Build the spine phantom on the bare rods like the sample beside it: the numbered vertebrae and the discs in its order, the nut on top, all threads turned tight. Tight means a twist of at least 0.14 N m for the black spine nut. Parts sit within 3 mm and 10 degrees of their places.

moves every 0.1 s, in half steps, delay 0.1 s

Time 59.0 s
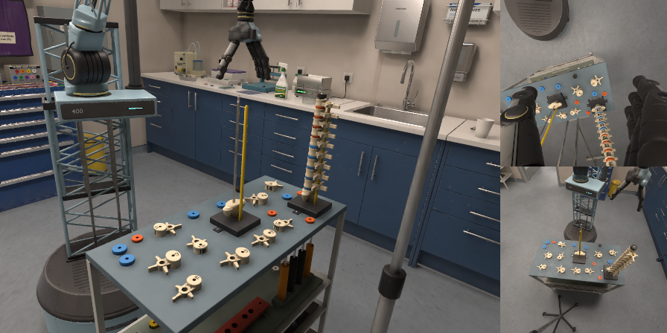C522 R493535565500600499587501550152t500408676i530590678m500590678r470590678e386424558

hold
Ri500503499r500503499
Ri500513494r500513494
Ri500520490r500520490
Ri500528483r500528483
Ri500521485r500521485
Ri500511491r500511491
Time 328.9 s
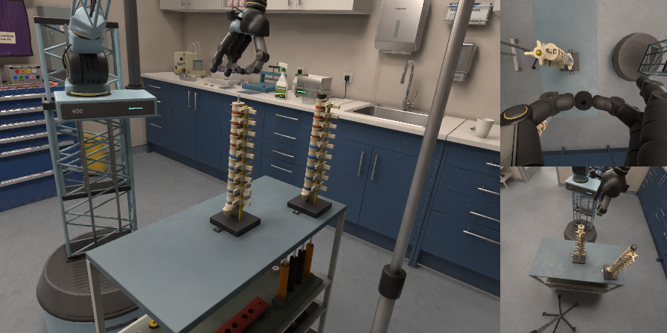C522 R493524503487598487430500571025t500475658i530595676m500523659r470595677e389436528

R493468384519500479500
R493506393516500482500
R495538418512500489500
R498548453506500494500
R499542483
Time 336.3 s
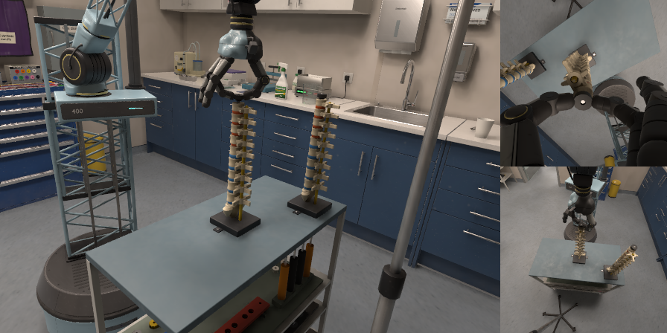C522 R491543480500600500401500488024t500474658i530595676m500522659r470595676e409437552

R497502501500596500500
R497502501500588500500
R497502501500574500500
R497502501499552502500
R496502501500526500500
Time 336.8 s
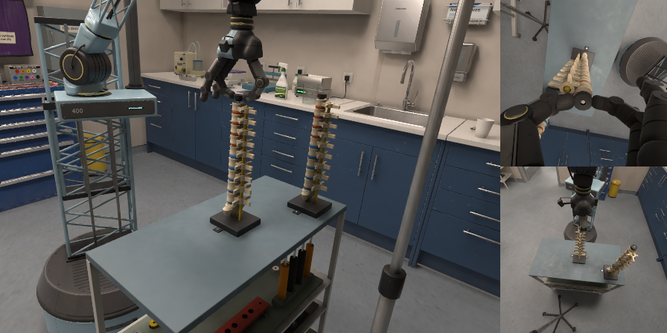C522 R491543480500600500417500555024t500474658i530595676m500522659r470595676e413438556

R497502501
hold
hold
R500500500500500500500
hold
hold
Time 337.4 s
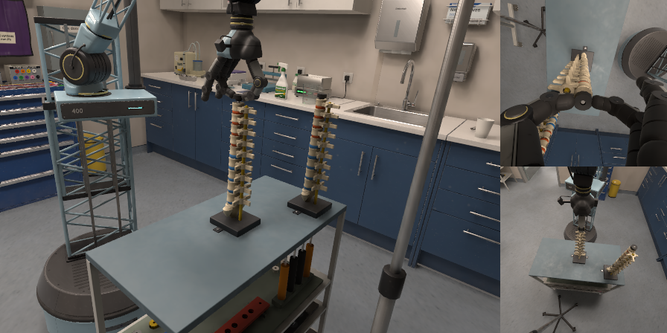C522 R491543480500600500419500559024t500475658i530595676m500522659r470595676e413438556

hold
R497500501500500500500t500505498m500493497
R497502501500502500500t500501500m500498500
R497502501499500502500t500499500m500501500
R497502501499496502500
R497502501500494500500t500499500m500501500
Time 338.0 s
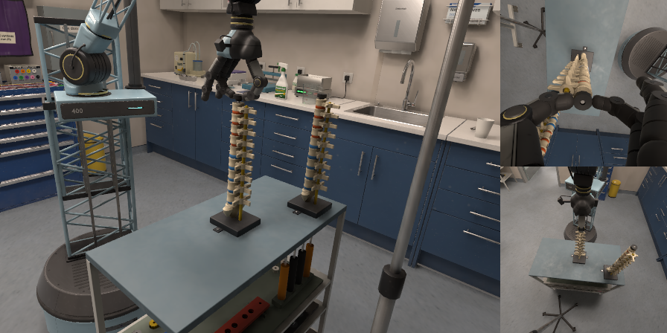C522 R491543480499600499419500558027t500473658i530595676m500523660r470595676e413438557

R498502499500490500500m500501500
R498500499500472500500t500497500i500502499m500504500r500502499
R498500499500452500500t500494500i500513493m500506500r500513494
R498500499500430500500i500520489r500516491
R499498497500414500500t500497500i500520488r500520488
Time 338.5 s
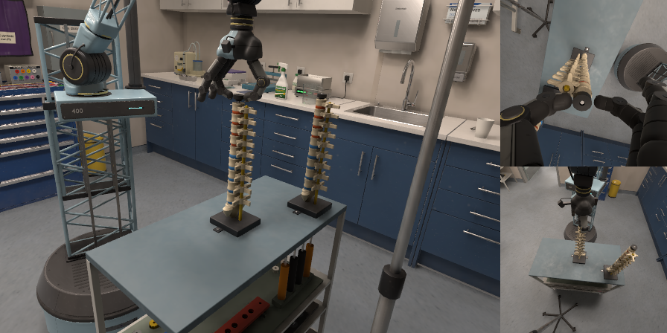C522 R491543480499600499404500529037t500468658i530606670m500528660r470605671e411437554

R501498498502406501500t500500499i500516489r500517488
R501500498502406501500t500501500i500511492r500513491
R501500498501406498500i500507494r500507494
R500500500501406498500r500504497
R500498500500406500500i500502498
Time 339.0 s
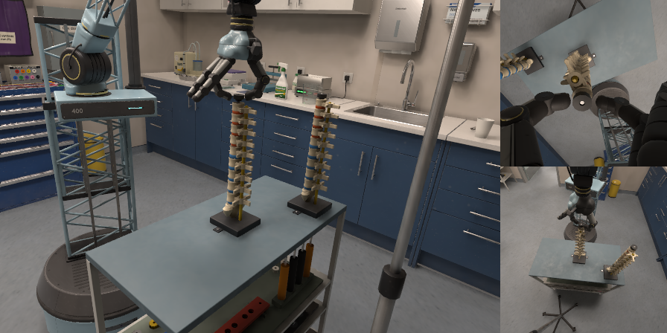C522 R491543480500600499415499448038t500468658i530621660m500529660r470623658e407436548

R501500498500406500500i500505496
R501500498500406500500
R501500498502406501500i500503497
R500500500502406501500
R502500501500406500500
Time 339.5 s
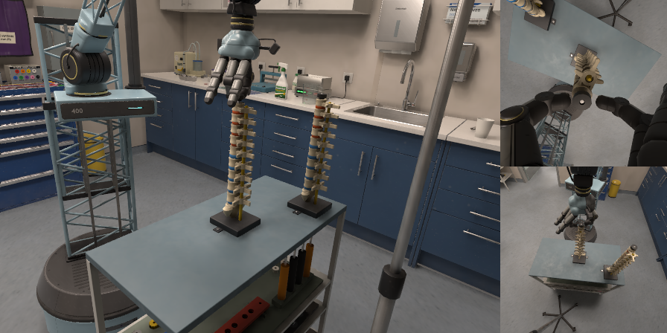C522 R491543479499600499483499401038t500468658i530625657m500529660r470625657e403436543

R500500500500404500500
R500498500500406500500
R502500501502406501500
R502500501502406501500
R499500502500406500500
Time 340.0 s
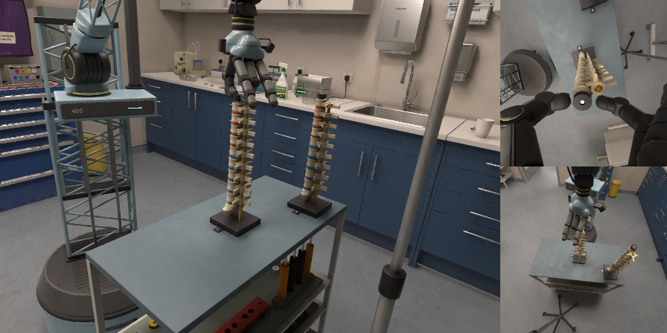C522 R492543480499600499563500422038t500468658i530625656m500529660r470625657e400436537

R500500500500406500500
R499500502502406501500
R502500501502406501500
R500500500500406500500
R497498501500406500500
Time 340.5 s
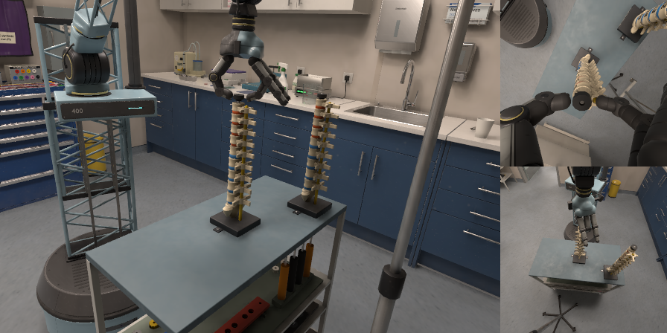C522 R492543480499600499600501496038t500468658i530625656m500529660r470625657e396437531

R497500503502406501500
R499500502502406501500
R499500502500406500500
R499500502500406500500
R497500501500406500500
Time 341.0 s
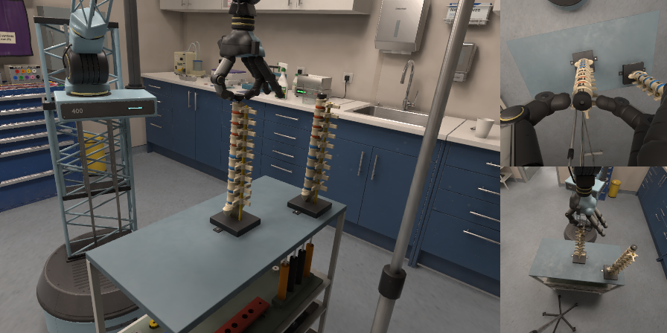C522 R492543481499600499569502572038t500468658i530625656m500529660r470625657e392438525

R498500499502406501500
R498500499502406501500
R498500499500406500500
R498500499500406500500
R498500499500404500500
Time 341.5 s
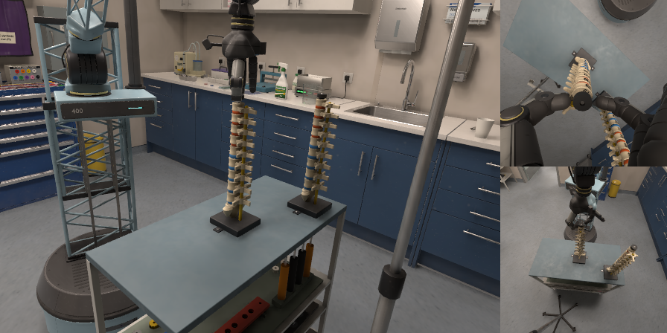C522 R491543481499600499491501600038t500468658i530625656m500529660r470625657e388441518

R498500499502404501500
R498500499502406501500
R500500500500406500500
R500500500500408500500
R498500499500422500500
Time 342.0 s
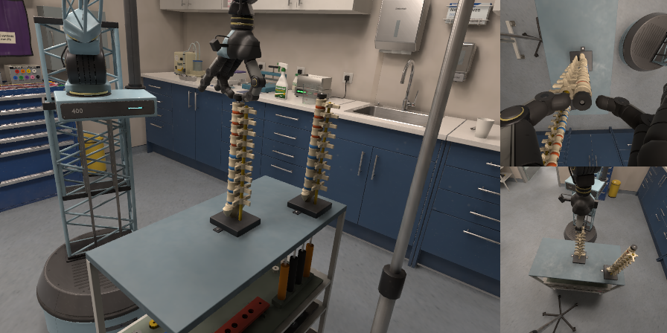C522 R491544481499600499419500559038t500468658i530625656m500529660r470625657e384445510

R499500497500440500500
R498500499500466500500
hold
R500500500500498500500
hold
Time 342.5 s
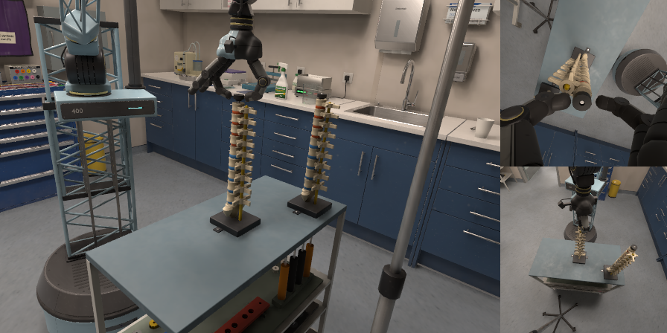C522 R491544480499600498406499533038t500468658i530625656m500529660r470625657e383447507

hold
Rt500502500m500499500
Rt500505500m500495500
Rt500505500
Rt500504500m500496500
Rt500498500m500496501
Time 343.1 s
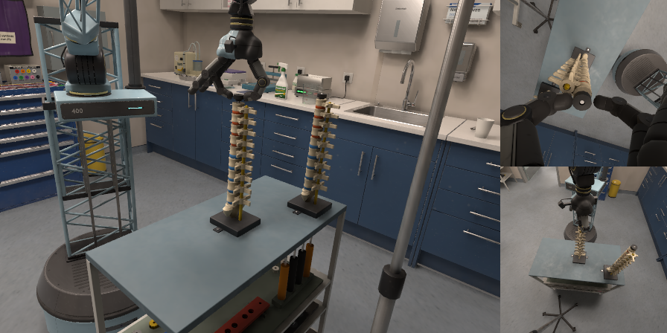C522 R491544480499600498406499533030t500472658i530625656m500525660r470625657e383447507

Rt500498500m500496501
Rt500500499i500499501m500499499
Rt500505498i500494505m500495497r500497503
Rt500508497i500493506m500491495r500493506
Ri500493506r500492507
R500498500500504500500i500492506r500492506
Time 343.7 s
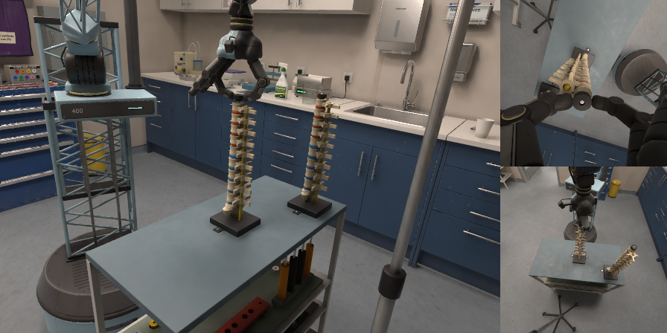C522 R491544480499600498406499533025t500473657i530620661m500521659r470620661e383447507

R500498500500524500500t500506498i500492506m500492497r500492506
R500498500500546500500i500492506r500492506
R499498502500570500500i500492505r500492505
R500500500500586500500i500492505
R500500500501594498500i500492505
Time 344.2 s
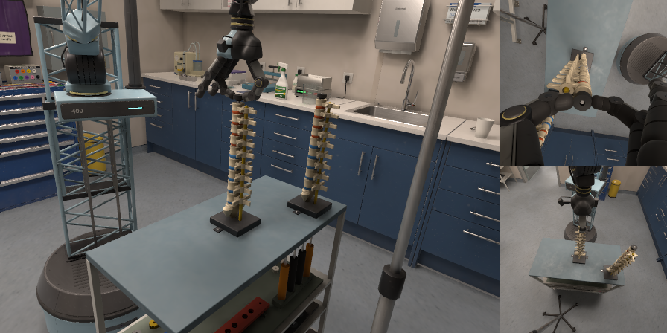C522 R491544480499600499425500566025t500473658i530608670m500521659r470608670e385444512

R500500500501596498500i500492504r500494503
R500498500500596500500r500493504
R500498500500596500500
R500500500500596500500i500496502r500495502
R500500500500594500500
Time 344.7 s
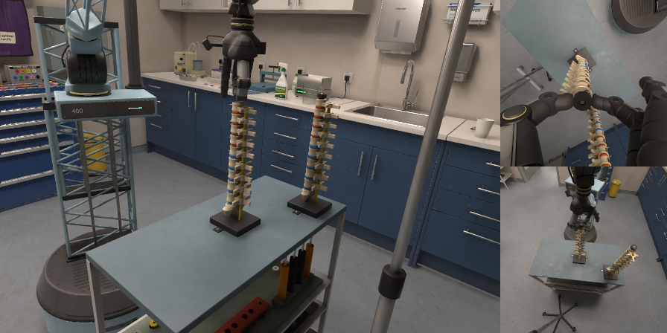C522 R491543480499600499501501600025t500473658i530598675m500521659r470600675e389440520

R500500500500594500500
R500498500500596500500i500498501r500497501
R500498500500596500500
R501500498499594502500
R501500498499594502500
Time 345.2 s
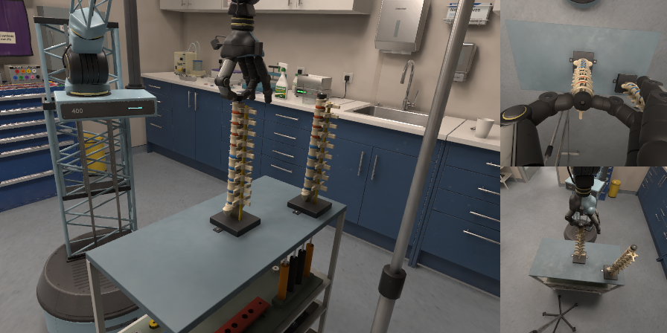C522 R492543480500600500576501565025t500473658i530595676m500521660r470595676e393438527

R501500498500596500500
R498500499500596500500
R498500499500596500500
R499500497500594500500
R499498497500594500500
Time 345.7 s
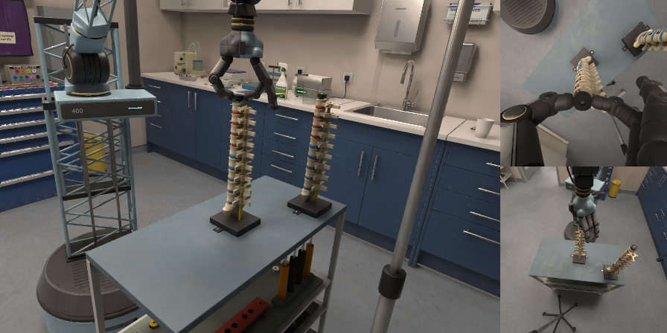C522 R492543480499600500599501485025t500473658i530595676m500521659r470595676e397437533

R499500497499596502500
R498500499499596502500e511498518
R498500499500594500500
R499500497500594500500
R498500499500596500500
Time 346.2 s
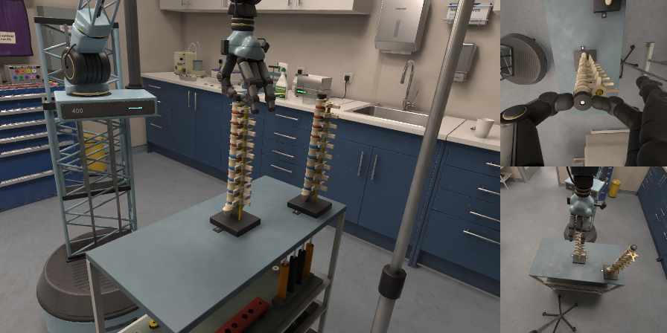C522 R491543480500600500554500416025t500473658i530595676m500521659r470595676e401436538

R498500499500596500500
R498498499500596500500
R498500499499594502500
R498500499499594502500
R498500499500596500500
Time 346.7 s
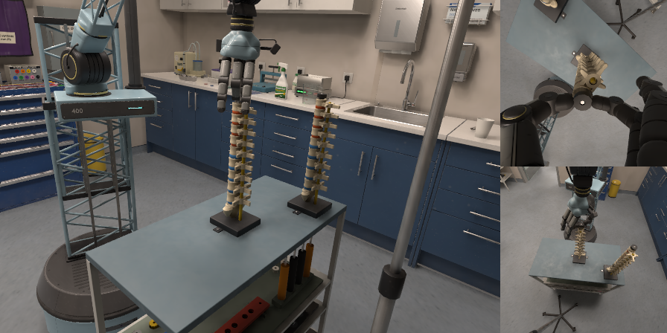C522 R491543480499600500472500404025t500473658i530595676m500521659r470595676e404436544

R498500499500596500500
R498500499500596500500
R498500499499594502500
R497498501500594500500
R497500501500596500500
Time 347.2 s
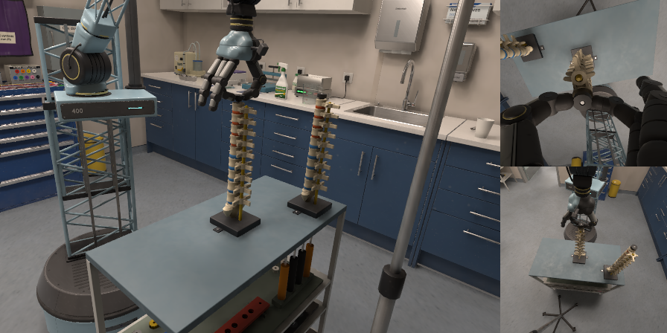C522 R491543480499600500409500458025t500473658i530595676m500521659r470595676e408437550

R497500501500596500500
R500500500499596502500
R500500500499592502500
R500500500500580500500
R500500500500562500500
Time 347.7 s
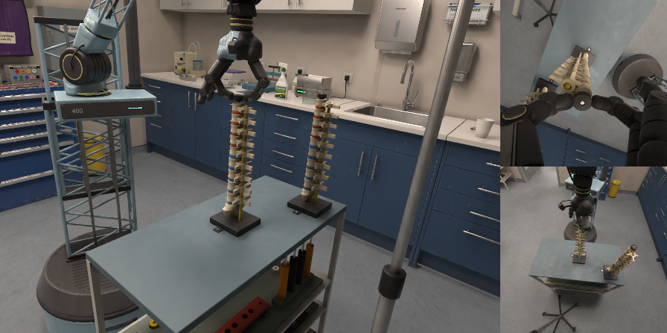C522 R491543480500600500408500539025t500473658i530595676m500521659r470595676e412438556

R498498499500536500500
hold
hold
R498500499
Rt500505498m500494497
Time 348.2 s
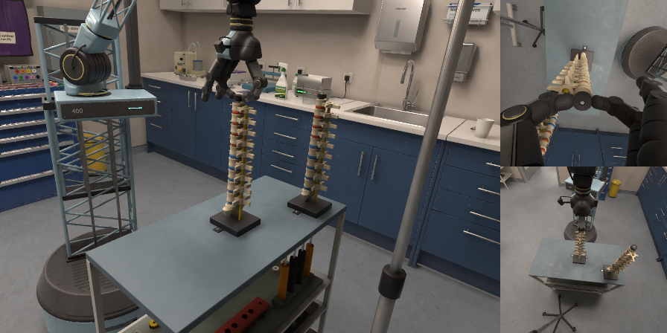C522 R491543480500600500419500559025t500473658i530595676m500521659r470595676e413438557

R498500499500502500500t500502499m500498499
R498500499500504500500t500499500m500501500
R498500499500502500500
R498500499500496500500t500499500
R498500499500494500500t500499500m500501500
R500500500500490500500t500497500m500503500
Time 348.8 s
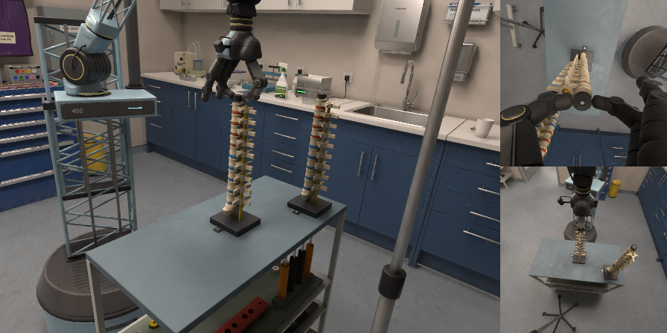C522 R491543480500600500419500558028t500471658i530595676m500523660r470595676e413438557

R500500500500472500500t500494501i500510495m500508500r500510495
R500500500500452500500t500494500i500517491m500506500r500517491
R498498499500430500500t500498500i500521487r500517491
R498498499500414500500t500501500i500518487r500516489
R499498497501406498500i500512491r500514490
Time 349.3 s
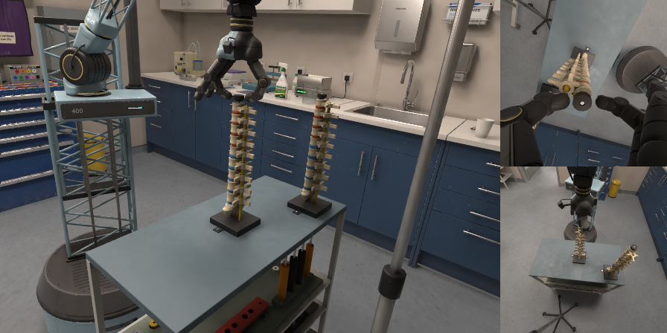C522 R491543480499600500403499522040t500466658i530613666m500529660r470611667e411437554

R501500498501406498500i500508493r500511491
R501500498500406500500i500504496
R501500498500406500500i500502498
R501498498500406500500i500503497r500503497
R501498498501406498500i500503497r500503497
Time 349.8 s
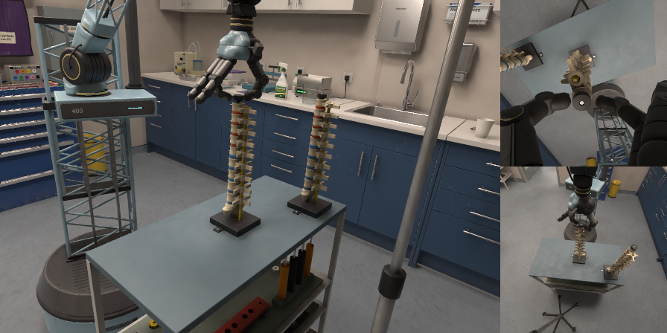C522 R491543480499600500419499442038t500468658i530620661m500529660r470620661e407436548

R500500500501406498500i500505496
R500500500500406500500i500503497r500503497
R500500500500406500500r500503497
R502500501500406500500i500505496r500503497
R500500500502406501500i500505496r500503497
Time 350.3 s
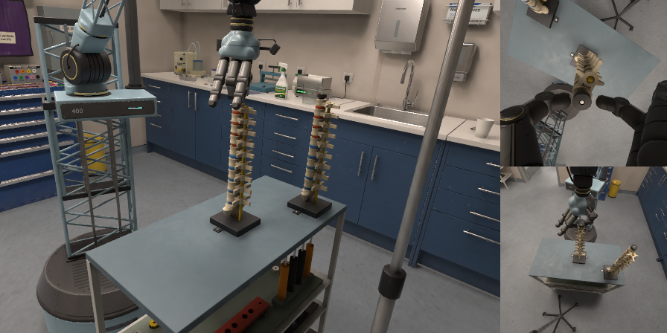C522 R491543479500600499490499400038t500468658i530619662m500529660r470618663e403436542

R502500501502406501500r500503497
R502500501500406500500i500503497
R502500501500406500500r500505496
R500500500500404500500r500506495
R500500500500404500500
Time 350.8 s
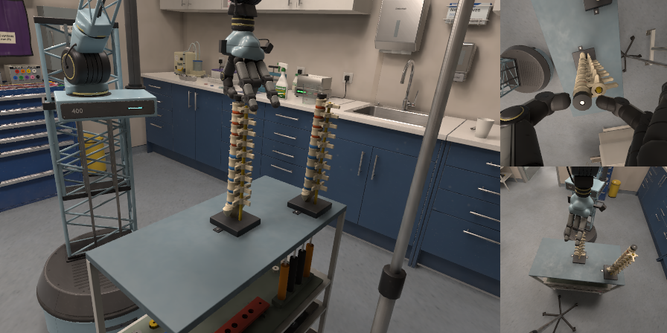C522 R492543480499600499568500427038t500468658i530624657m500529660r470617664e399437536

R499500502503406499500r500505496
R499498502502406501500r500505496
R500500500500406500500r500505496
R499500502500406500500r500503497
R497500501500406500500
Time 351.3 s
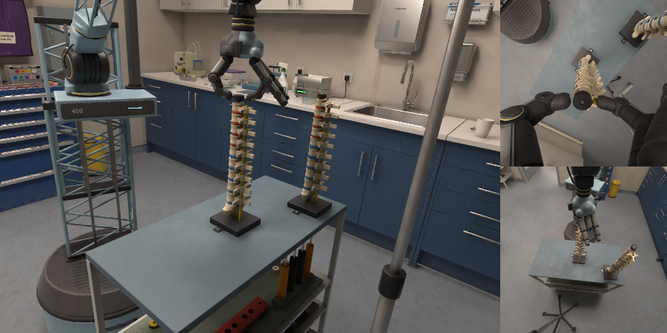C522 R492544480499600499600501503038t500468658i530625657m500529660r470623659e396437530

R497498501500406500500
R498500499500406500500
R499500502502406501500
R499500502502406501500
R500500500501406498500
